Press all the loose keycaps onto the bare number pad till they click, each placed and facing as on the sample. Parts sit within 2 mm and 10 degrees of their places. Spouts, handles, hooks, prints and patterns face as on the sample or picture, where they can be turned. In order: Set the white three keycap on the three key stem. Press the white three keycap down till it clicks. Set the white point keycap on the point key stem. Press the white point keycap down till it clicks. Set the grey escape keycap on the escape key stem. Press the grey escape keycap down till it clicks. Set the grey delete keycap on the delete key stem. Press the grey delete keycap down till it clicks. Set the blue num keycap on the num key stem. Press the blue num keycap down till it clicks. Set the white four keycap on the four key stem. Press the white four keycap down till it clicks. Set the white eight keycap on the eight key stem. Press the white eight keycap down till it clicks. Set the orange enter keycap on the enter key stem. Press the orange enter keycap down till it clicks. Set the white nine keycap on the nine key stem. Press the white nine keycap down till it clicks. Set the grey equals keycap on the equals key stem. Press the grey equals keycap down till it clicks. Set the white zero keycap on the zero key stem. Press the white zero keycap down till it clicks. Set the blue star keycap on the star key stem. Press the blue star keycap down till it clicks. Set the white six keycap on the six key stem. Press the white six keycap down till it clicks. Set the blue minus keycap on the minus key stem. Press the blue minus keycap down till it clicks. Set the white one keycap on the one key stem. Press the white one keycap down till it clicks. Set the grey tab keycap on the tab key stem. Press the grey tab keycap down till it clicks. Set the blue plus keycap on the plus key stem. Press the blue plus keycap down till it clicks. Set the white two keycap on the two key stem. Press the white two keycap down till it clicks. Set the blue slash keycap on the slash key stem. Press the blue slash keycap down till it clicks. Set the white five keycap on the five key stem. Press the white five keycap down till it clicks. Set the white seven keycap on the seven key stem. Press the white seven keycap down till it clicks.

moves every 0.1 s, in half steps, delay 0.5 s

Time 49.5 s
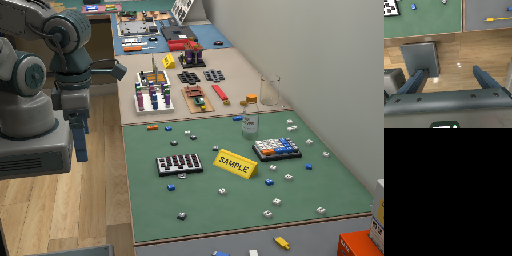C526 R445612460500600500519500402110e361536482

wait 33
B502500500
B512500500
B527500500
B537500500
B535500500
B521500499
hold
hold
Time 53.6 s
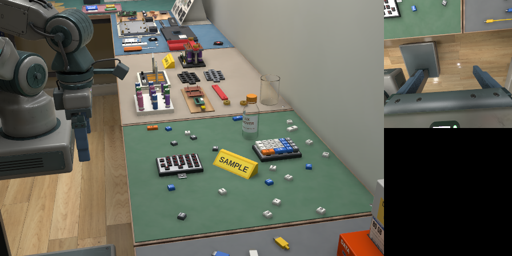C526 R447611461501600500518500402110e362536483

hold
hold
hold
hold
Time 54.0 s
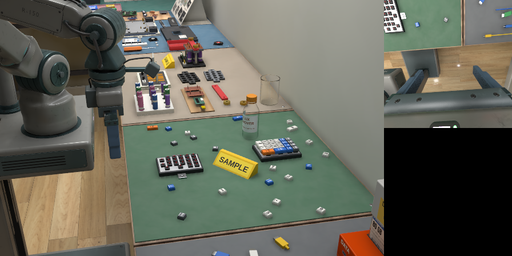C526 R460612463500600500518500402110e375536485

R509504506500502500460
R523510511500506500460
R544518520501514502460
R566526529501520502460
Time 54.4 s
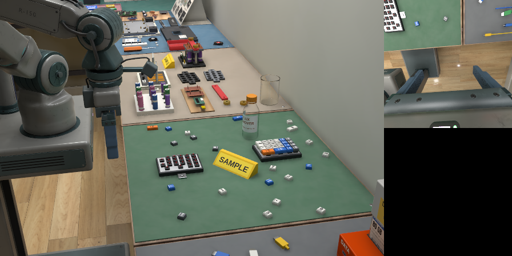C526 R459612463500600500518500402110e375536485

R590536538500526500465
R605542544500532500500
R613546549500534500500
R613546549499532498500
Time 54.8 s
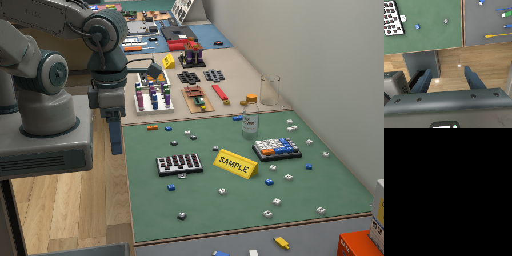C526 R462613464500600500515500401062e377536485

R611546550499532498500
R611546550499534498500
R613546549500534500500
R613546549500534500500
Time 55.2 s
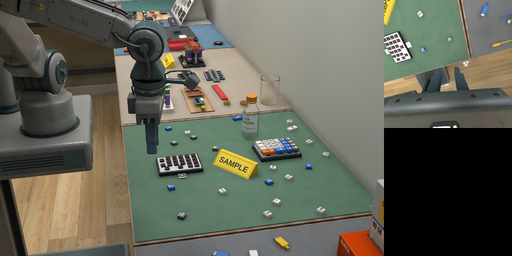C526 R482621473500600501494501400027e395536481

R613546549499532498500
R613544549499532498500
R613544549499534498500
R612546547499534498500
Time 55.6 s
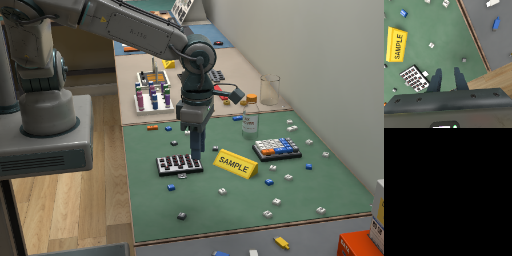C526 R506631484500600500470500405027e420540480

R609546547499532498500
R605544544499530498500
R586540536500526500500
R565534527500520500500
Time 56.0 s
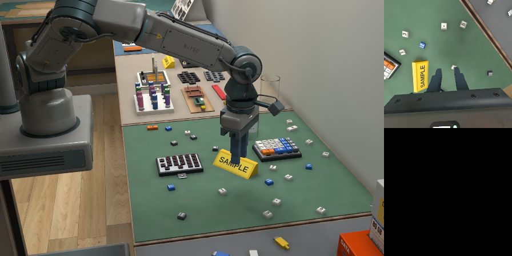C526 R530641494500600500448500415027e445551484

R539522516499512498500
R520510507
hold
R502500499
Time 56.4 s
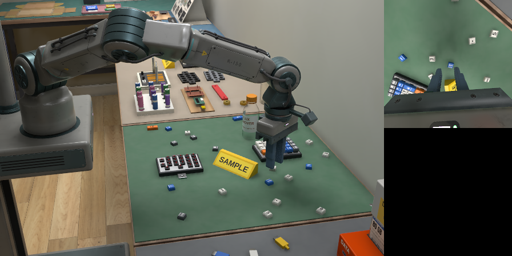C526 R553650504499600500430500429027e467565494

hold
hold
R501522502
R502542503
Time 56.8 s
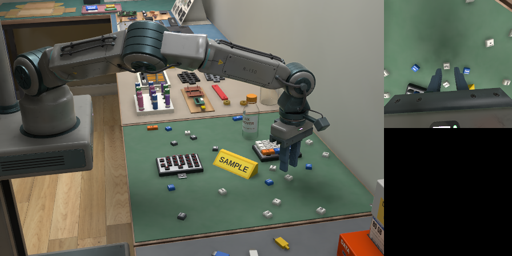C526 R560654508500600500424499435027e475573501

R503542500
R500526500
R500514500
R500510500
R500506500
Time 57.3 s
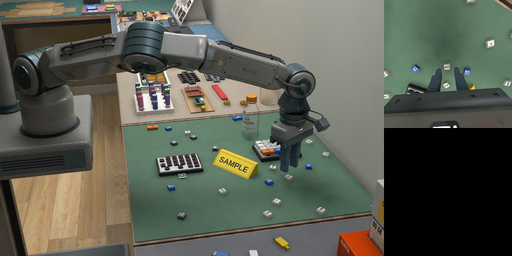C526 R560656507500600500424500435027e476574501

R500502500502500499484
hold
hold
hold
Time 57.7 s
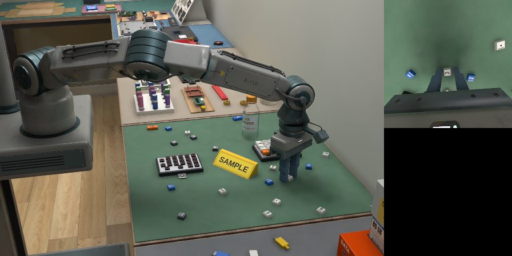C526 R561663508500600500424500435027e477578500

hold
R497492500500500500494
R496480501
R488466501500502500500
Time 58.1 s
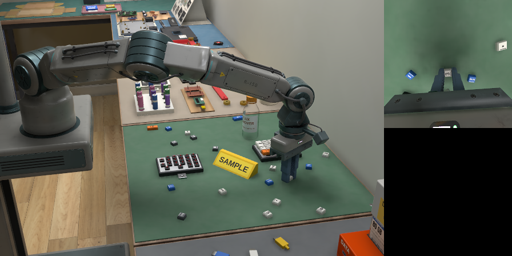C526 R561663508501600500424501435016e477578500

R476460505501506502500
R450464510501512502500
R421474514500516500500
R393484520500520500500e426428457
R373492524501524502500e420430459
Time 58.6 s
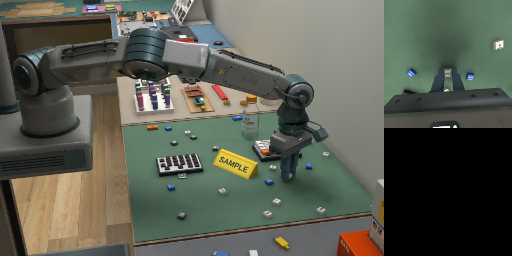C526 R560660508501600500424501435016e476577500

R367496526501526502500
R366498527501528502500
R366500527501528502500
R367500526501528502500
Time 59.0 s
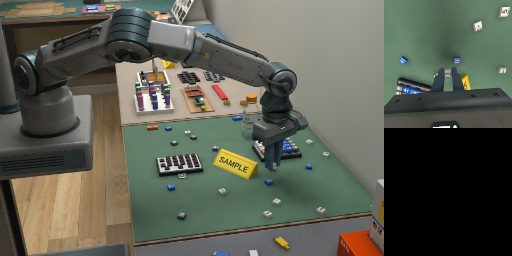C526 R547654510501600500419501442016e468565496

R369498525501526502500
R376498524501524502500
R398504520500520500500
R423510517500516500500
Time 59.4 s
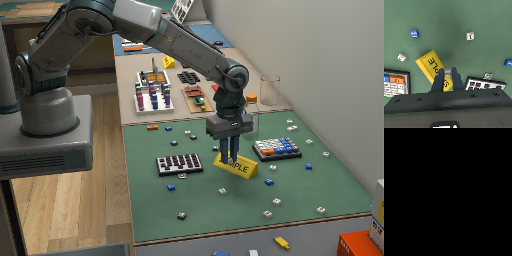C526 R519653515501600500409501459016e451549490

R453512510501510502500
R476510505501506502500
R493506500
hold
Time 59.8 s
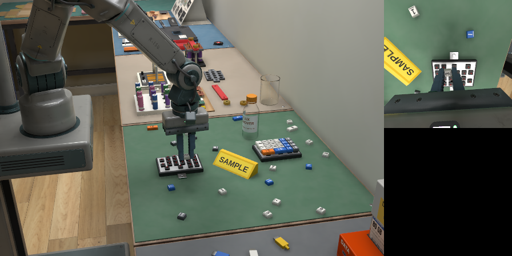C526 R493653520500600500403500476016e436534494

hold
R502502499500498500500
R503502498
R503506498
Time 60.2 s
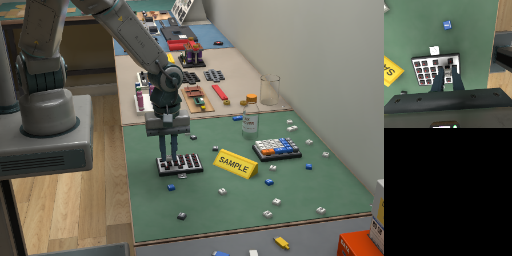C526 R484656522500600501401500483016e432530498

R502510499
R500512500
R500510500
R500506500
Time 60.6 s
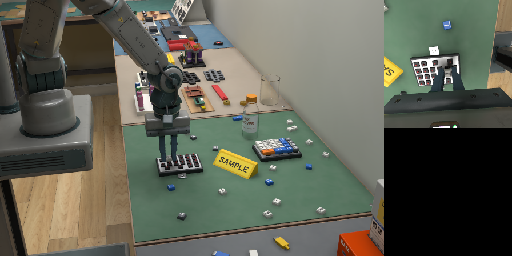C526 R484656522500600501402500482016e432530497

hold
hold
R500504500498500501510
R500504500498500501505
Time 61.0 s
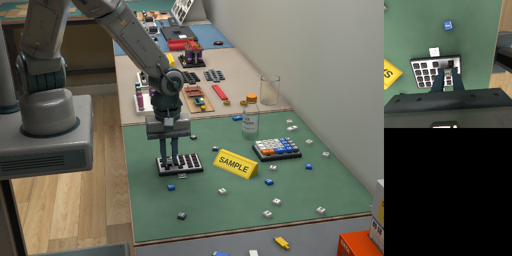C526 R484658522500600501402500482016e434531497

hold
hold
hold
hold
R503502500
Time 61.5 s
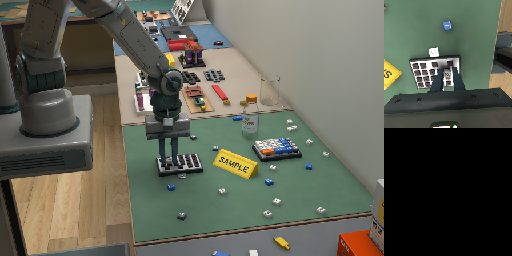C526 R483658522500600500402500482026e434531497

R500500500500500500491
R498500501
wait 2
R498500501500500500495
hold
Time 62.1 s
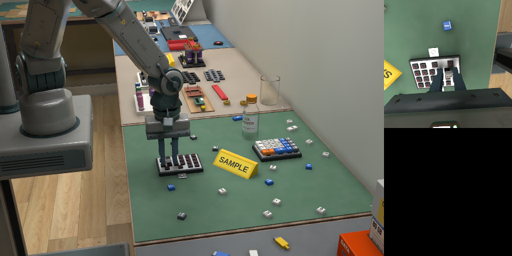C526 R484658522500600500402500482020e434531497

hold
R498496501
R498492501
R500486500
R502482499
hold
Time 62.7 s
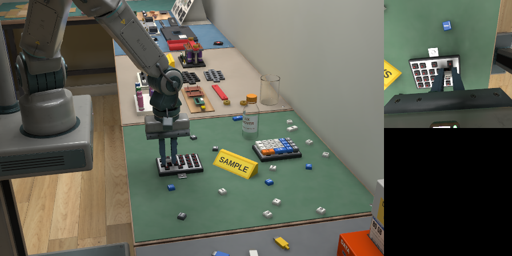C526 R484658522500600500402500482016e434530498

R500496500
hold
hold
R491500494506500501500
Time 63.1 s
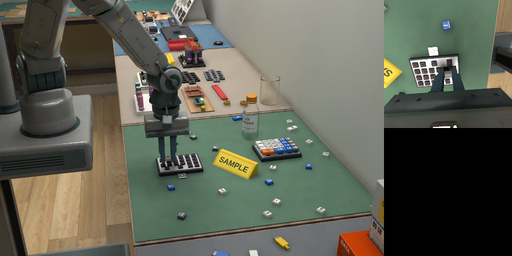C526 R483656522500600500402500482016e433530498

R480500490514500502500
R465500479522500503500
R451502471525500504500
R445508466528500504500
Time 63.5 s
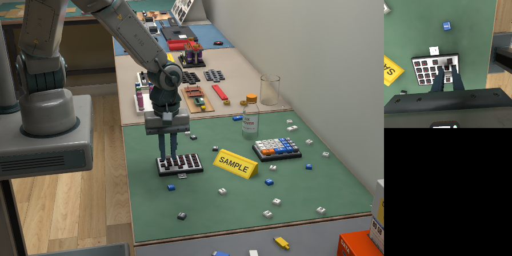C526 R483655522500600500402500482016e431529498

R449516468528500504500
R463524477521500505500
R479530488512500503500
R492528496
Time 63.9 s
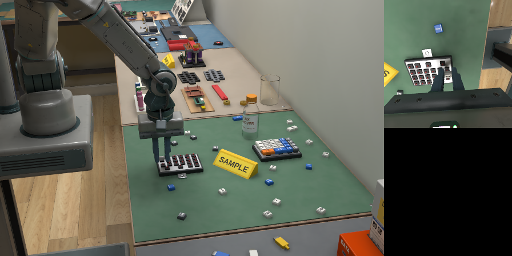C526 R479655519498600509402500482016e425531492

R496522498
R500514500
R500508500500500500511
hold
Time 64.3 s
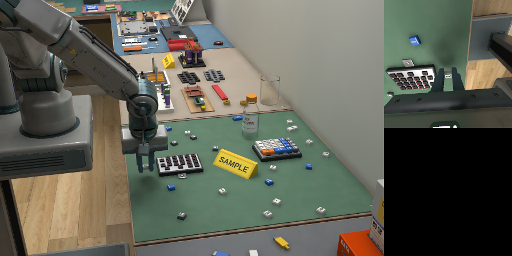C526 R469659512495596528402500482016e411540478

hold
hold
hold
R501496502497500500500
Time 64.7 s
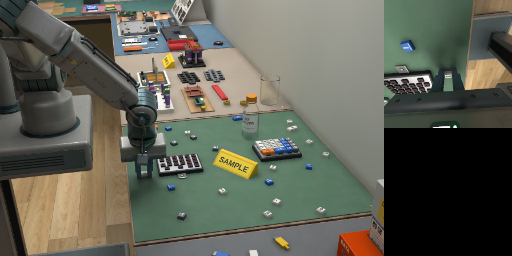C526 R468663512495596529402500482016e412544475

R501490502492500499500
R500480503479500495500
R498476504466500495500
R499486506464500494500
R501498504469500495500e547450577
R500502500482500496500
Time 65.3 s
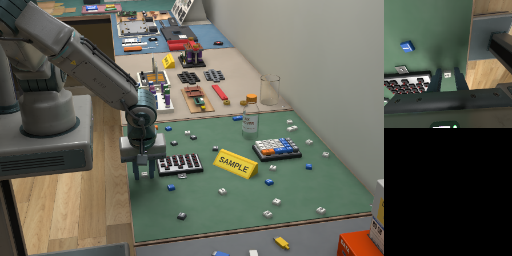C526 R468662512495596529402500482027e412544475

hold
hold
R500500500
R501502502
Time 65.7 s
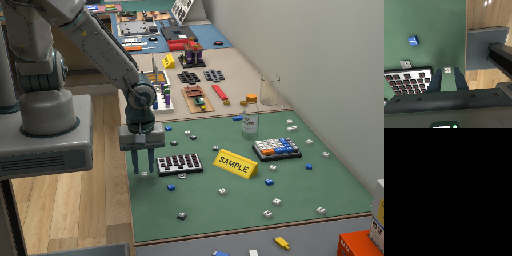C526 R468659513498600508402500482027e419530490

R500510503e507510490
R500518503498500501500e513518481
R500518503e510518480
R501512502e505514484
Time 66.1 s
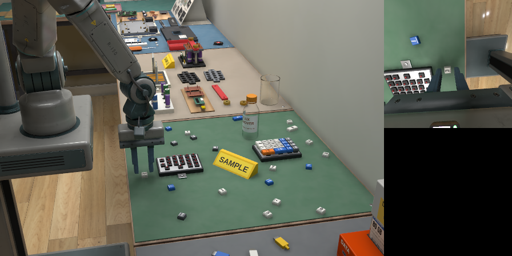C526 R468659513500600501402500482027e422527496

R500506500
R502502499500502500484
R500500500
hold
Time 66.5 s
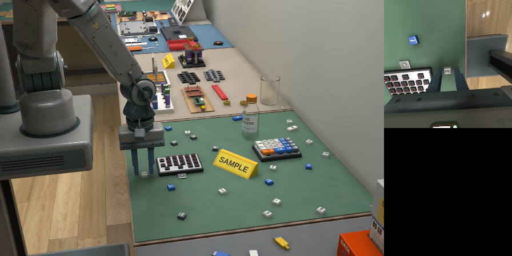C526 R468661513500600500402500482027e423529494

hold
R500498500
R500490500500498500494
R501478502
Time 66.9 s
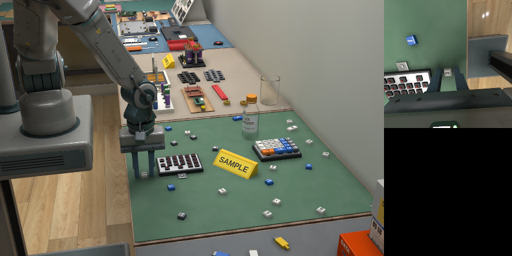C526 R468663513500600500401500483022e424531492

R508462504
R520454510
R540466520
R557482527
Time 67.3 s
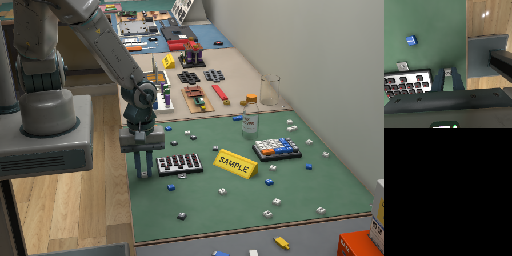C526 R468663513500600500401500483016e424531492

R563498531
R553506528
R534510519
R519508509
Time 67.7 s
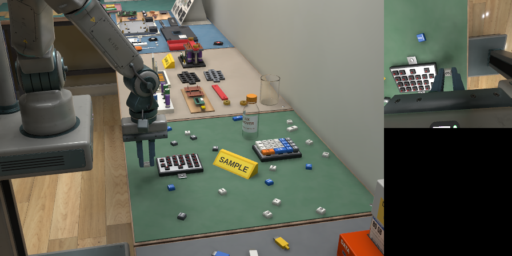C526 R471654515500600500402500483016e420527494

R507506502
hold
R500500500
hold
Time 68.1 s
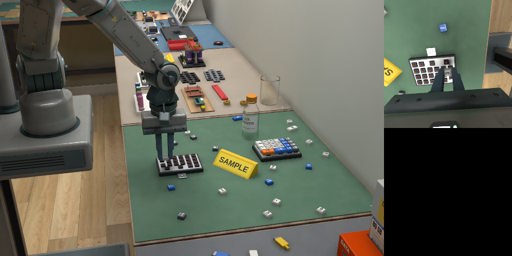C526 R483654521499600500402500482016e428530495

R500500500
R500506500
R500514500
R500514500
R500510500
hold
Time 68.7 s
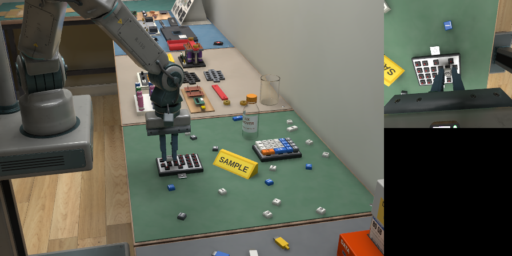C526 R484655522500600500402500482016e431532494

R500502500
hold
hold
R500500500500500500510
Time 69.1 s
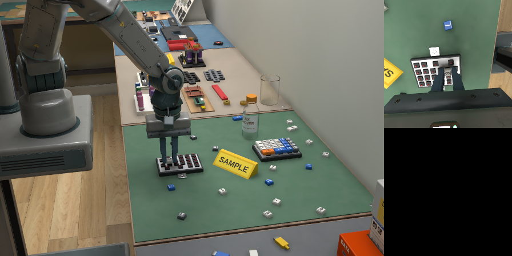C526 R484657522500600500402500483016e433533494

R500500500500500500505
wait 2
R500496500
R500486500
R500482500
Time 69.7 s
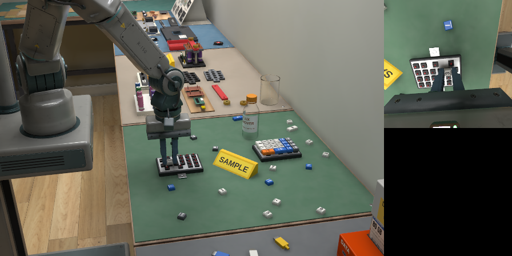C526 R484658522500600500402500482026e433533494

R500486500
R500492500500500500486
hold
R500500500
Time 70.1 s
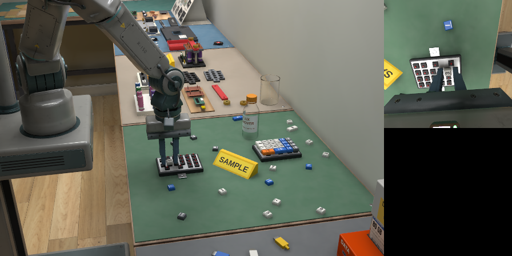C526 R484658522500600500402500482021e433533494

hold
R500506500
R500516500
R500526500
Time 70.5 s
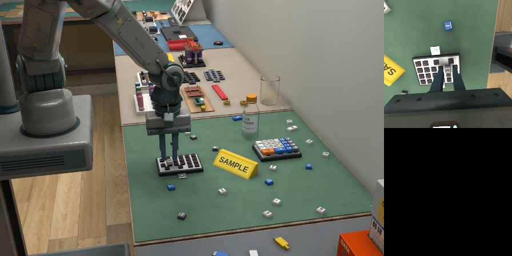C526 R484655522500600500402500482004e431531494

R501528502
R498532501
R498534501
hold
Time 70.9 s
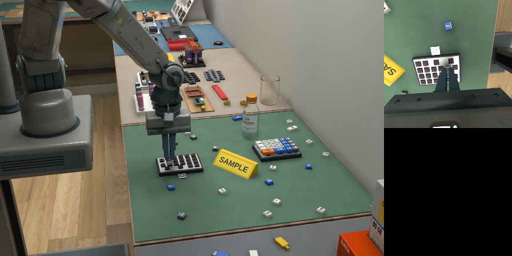C526 R484655522500600500402500482004e431532494

hold
R500508500
R502486499
R509478496500496500500
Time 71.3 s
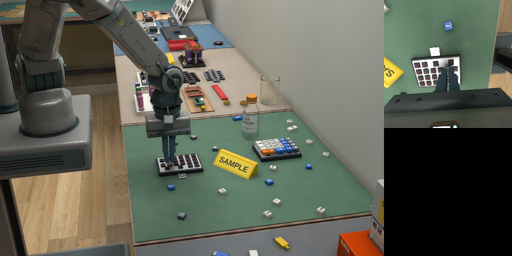C526 R484657522500600499402500482004e433532494

R521480487500492500524
R544490472500486500500
R566494459502478499500
R588498445500470500500
R603500434500466500500
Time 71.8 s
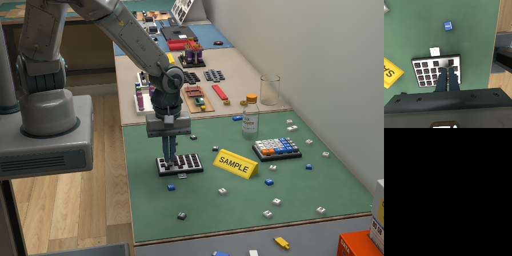C526 R484656522500600500402500483004e431532494

R612502430500464500500
R612502430500464500500
R613502431499464498500
R613500431499464498500
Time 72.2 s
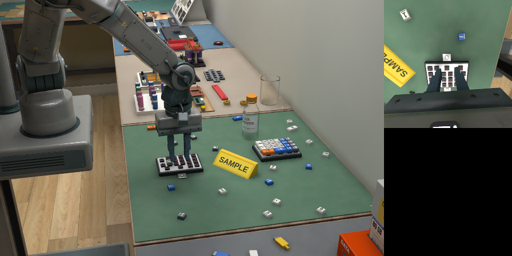C526 R491653518500600500403500475028e432536490

R609500432499464498500
R604504436499466498500
R587518446499472498500
R566530459499478498500
